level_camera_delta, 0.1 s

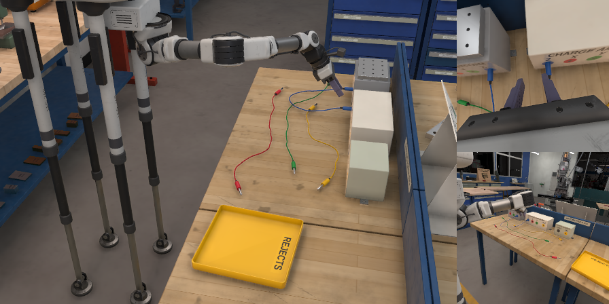R 391 868 1716, 57 82 -6, -11 0 -99, 36. Base. Camera 971, -1 55 83, 100 1 0

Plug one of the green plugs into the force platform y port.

R505502564501464501500 B500500500
